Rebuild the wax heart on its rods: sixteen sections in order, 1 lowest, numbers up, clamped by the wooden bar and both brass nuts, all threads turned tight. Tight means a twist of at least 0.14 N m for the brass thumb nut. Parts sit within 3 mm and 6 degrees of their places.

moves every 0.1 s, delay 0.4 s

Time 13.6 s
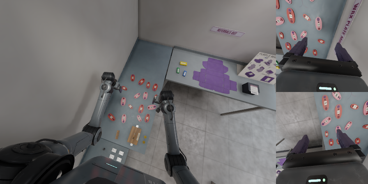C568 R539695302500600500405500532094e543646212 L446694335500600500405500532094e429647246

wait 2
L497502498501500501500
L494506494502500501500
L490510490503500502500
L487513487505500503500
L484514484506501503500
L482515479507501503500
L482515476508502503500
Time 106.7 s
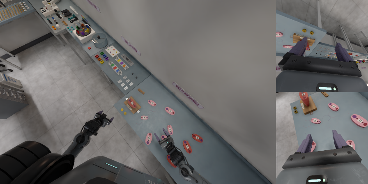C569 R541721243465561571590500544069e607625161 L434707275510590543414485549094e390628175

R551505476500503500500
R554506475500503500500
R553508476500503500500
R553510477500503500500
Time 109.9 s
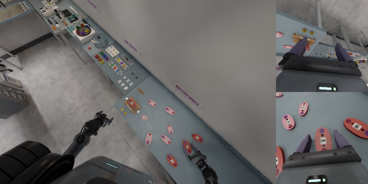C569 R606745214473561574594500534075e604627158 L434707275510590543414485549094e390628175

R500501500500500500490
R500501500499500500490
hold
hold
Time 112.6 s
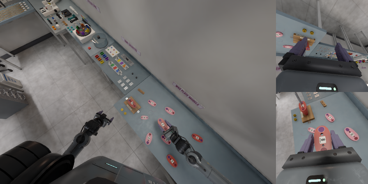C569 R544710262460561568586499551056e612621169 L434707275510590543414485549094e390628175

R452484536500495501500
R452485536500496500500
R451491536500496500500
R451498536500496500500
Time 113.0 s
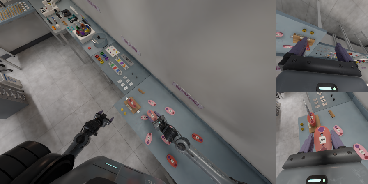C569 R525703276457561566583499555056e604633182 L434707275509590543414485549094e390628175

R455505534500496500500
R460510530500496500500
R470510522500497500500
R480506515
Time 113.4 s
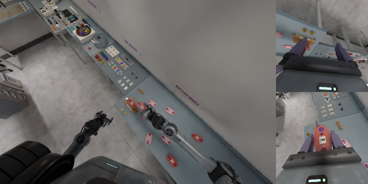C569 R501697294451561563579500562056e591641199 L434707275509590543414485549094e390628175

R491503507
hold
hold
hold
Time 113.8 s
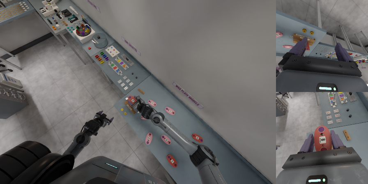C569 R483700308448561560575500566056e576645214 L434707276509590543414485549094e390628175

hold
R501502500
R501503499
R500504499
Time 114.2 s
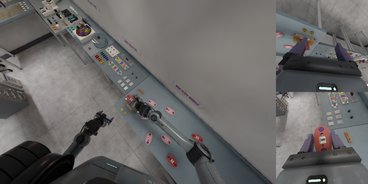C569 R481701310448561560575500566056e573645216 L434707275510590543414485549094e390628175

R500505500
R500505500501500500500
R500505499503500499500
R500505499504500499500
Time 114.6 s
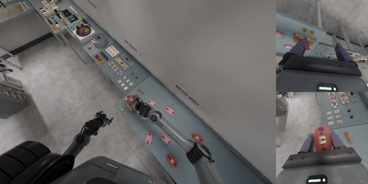C569 R481701309448561560575500566056e573645216 L434707275510590543414485549094e390628175

R501505499505500500500
R501504499504500500500
R501504498503500500500
R500498499500500500500
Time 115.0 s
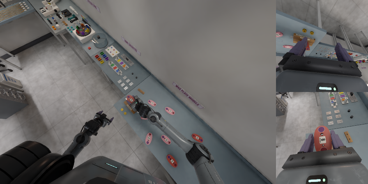C569 R481704309448560561575497566056e573646216 L434707275510590543414485549094e390628175

R500498499499500500500
hold
hold
hold
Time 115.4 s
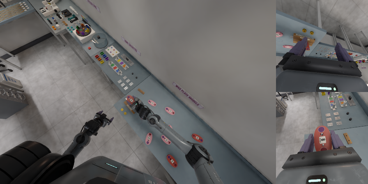C569 R481705309448556565575494566056e572646214 L434707275510590543414485549094e390628175

hold
R501500500497500500500
R501500500493500500500
R501500500494500500500
hold
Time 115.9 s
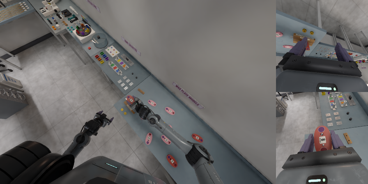C569 R481705309448556564575494566056e573646214 L434707275510590543414485549094e390628175

hold
R500500499501500500500
R500501498505500499500
R500502497509499499500
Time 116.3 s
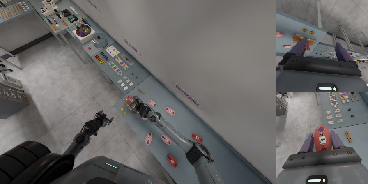C569 R481705309448561560575499566056e573646216 L434707275510590543414485549094e390628175

R500503497507500499500
R501504498
R501506498500500500500
R501505498
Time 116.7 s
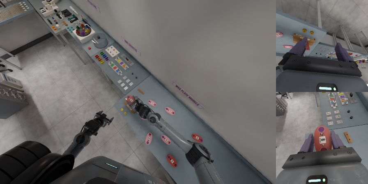C569 R481705309448558563575495566056e573646215 L434707275510590543414485549094e390628175

R501505498499500500500
R501505498498500500500
R501506499496500500500
R501506499495500500500
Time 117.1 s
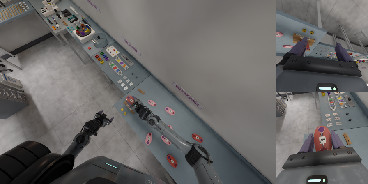C569 R481706309448554566575491566056e572647214 L434707275510590543414485549094e390628175

R501504499496500500500
hold
hold
R501510500498500500500
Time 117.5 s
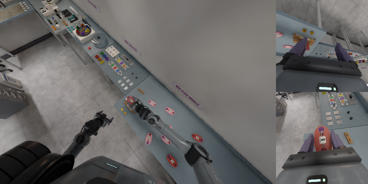C569 R481708309448557564575494566056e571647215 L434707275510590543414485549094e390628175

R501519500495500500500
R501525500
R501527500
R500527500
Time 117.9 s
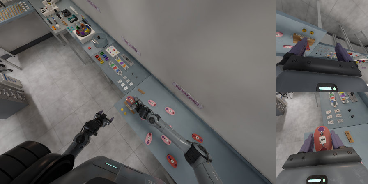C569 R481709309448558562575496566056e571646215 L434707275510590543414485549094e390628175

R500523500
R501517500
R501511500500500500515
R500506500
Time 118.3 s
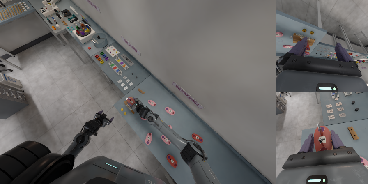C569 R481721309448561560575499567056e567647217 L434707275510590543414485549094e390628175

hold
hold
hold
hold
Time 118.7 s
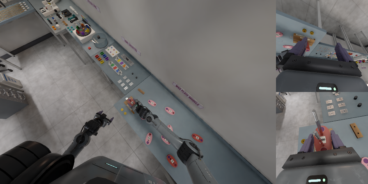C569 R481727309448561560575499567057e562648218 L434707275510590543414485549094e390628175

R507495492500500500503
R515490483
R525486472e534500473
R530483465
R534487459
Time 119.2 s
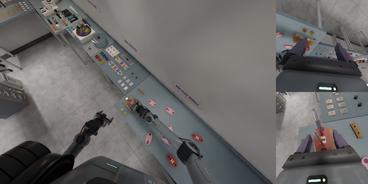C569 R481727309448561560575499567074e562648219 L434707275510590543414485549094e390628175

R535493455
R534499451
R534503450500501500500
R535505451
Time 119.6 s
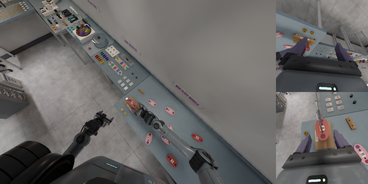C569 R493721296448561560575499566074e576647208 L434707275510590543414485549094e390628175

R534505452
R534505452
R534506451
R534506451
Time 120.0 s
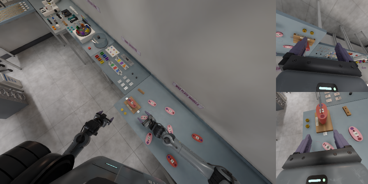C569 R508721274449561560575499566074e592642191 L434707275510590543414486549094e390628175

R534506451
R533506452500501500500
R533508452
R533509451
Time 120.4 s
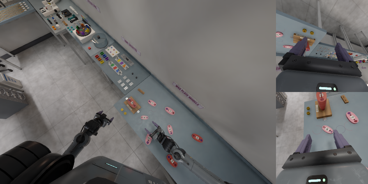C569 R523723253449561560575499566074e603633176 L434707275510590543414485549094e390628175

R534509451
R534510452500501500500
R533511453
R533512452
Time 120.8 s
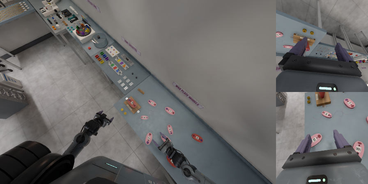C569 R538726231449561561576499565074e610623165 L434707275510590543414485549094e390628175

R533512453
R531511456
R527510461
R520508471500501500500
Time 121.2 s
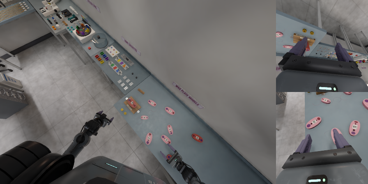C569 R553730210449561561576499565074e612616158 L434707275510590543414485549094e390628175

R513506481
R506503491
hold
hold
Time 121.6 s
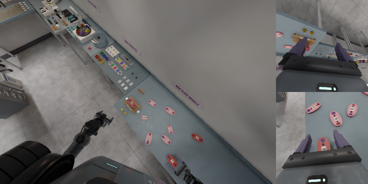C569 R565735191449561561576499565074e611615153 L434707275510590543414485549094e390628175

R499509501
R499518500499500500500
R498523500
R499523500499500500460
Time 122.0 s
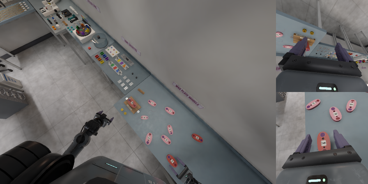C569 R568736187450561561577499564074e609615151 L434707275510590543414485549094e390628175

R500519500500500500460
R500514500500500500460
R500508500500500500460
R500502500500500500460
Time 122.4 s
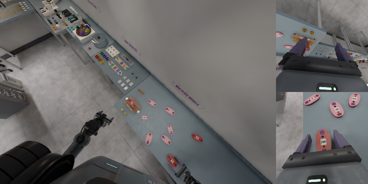C569 R567743187450561561577500564074e605621152 L434707275510590543414485549094e390628175

R500502501499500499490
R501502501499500499490
R501502501500500500490
hold
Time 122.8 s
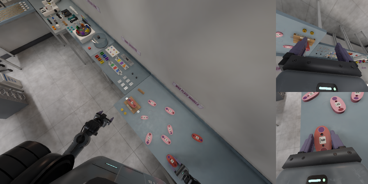C569 R567748187449561561577500564055e601627152 L434708275510590543414485549094e390628175

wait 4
R500490502
R498477504
R493465511
R486459520500500500500
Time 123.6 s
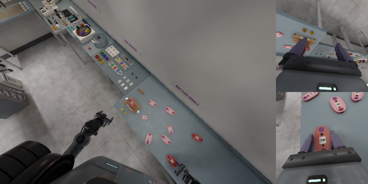C569 R567748187449561561577500564055e601627153 L434708275510590543414485549094e390628175

R477463532
R470470541
R467477546
R467481546
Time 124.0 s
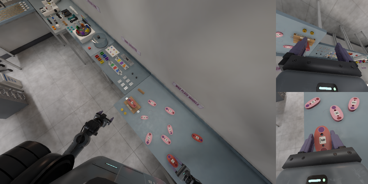C569 R565737191450562561577500564055e608618153 L434707275510590543414485549094e390628175

R467482547
R466482547500499500500
R466482547
R466482547
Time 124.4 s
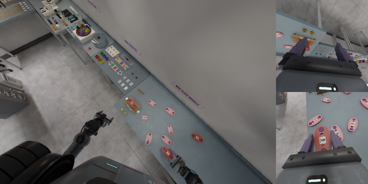C569 R552725209450562561577500564055e615611156 L434707275510590543414485549094e390628175

R466483547
R466483546
R467482547501499500500
R467482547
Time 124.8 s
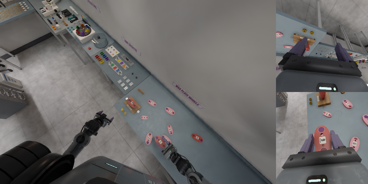C569 R537717230449562560576500565055e614615161 L434707275510590543414485549094e390628175

R467482547
R466482546
R466482546
R467483547
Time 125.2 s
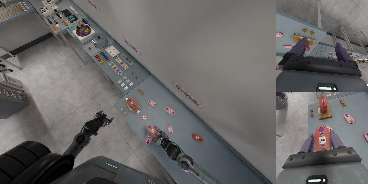C569 R522709251449561560576499565055e610624169 L434707275510590543414485549094e390628175

R467484547
R466485547500499501500
R466492548
R466499548
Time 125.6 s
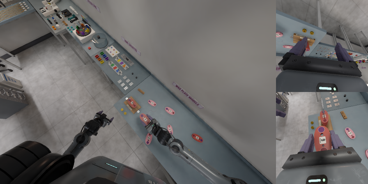C569 R508701271449561560576499565055e602634182 L434707275509590543414485549094e390628175

R468505544
R472509538
R480509529
R487506519
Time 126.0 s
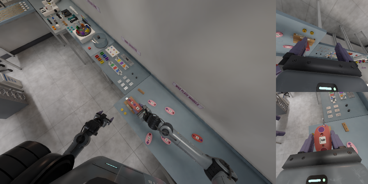C569 R493697293448561560575500566055e590642200 L434707275510590543414485549094e390628175

R495504509
R499501502
hold
hold
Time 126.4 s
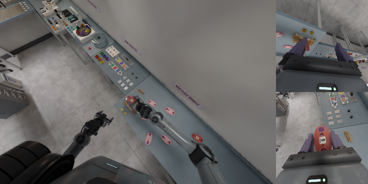C569 R482700308448561560575500566055e576645215 L434707275509590543414485549094e390628175

hold
hold
hold
R500500499
hold
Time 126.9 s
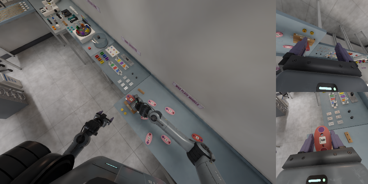C569 R481700309448561560575500566055e574645217 L434707275510590543414485549094e390628175

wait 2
R501501500
R501502501
R500504501
R500505500
R500505499501500500500
R500505499503500499500
R500505499504500499500
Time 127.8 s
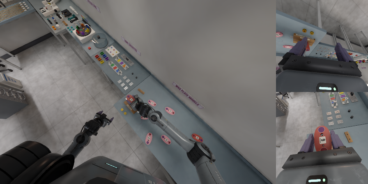C569 R481701309448561560575500566055e574645217 L434707275510590543414485549094e390628175

R500505498504500500500
R501505499504500500500
R501505498504500499500
R500505498503500499500
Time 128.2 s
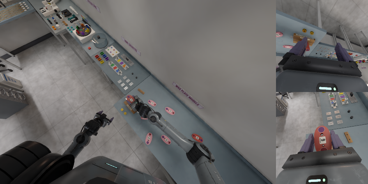C569 R481703309448559562575497566055e573645216 L434707275510590543414485549094e390628175

R500506498
R501505499
R501505499499500500500
R501506499497500500500
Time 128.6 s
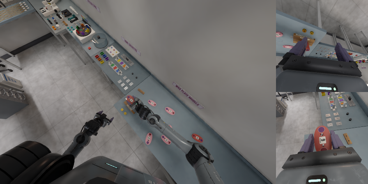C569 R481705309448555565575493566055e573646215 L434707275510590543414485549094e390628175

R501506500495500500500
R501505500495500500500
hold
hold
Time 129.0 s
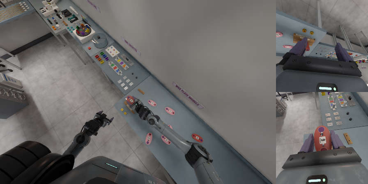C569 R481708309448555565575493566055e572646215 L434707275510590543414485549094e390628175

hold
R501512500498500500500
R501524500496500500500
R500531500496500500500
R500531500
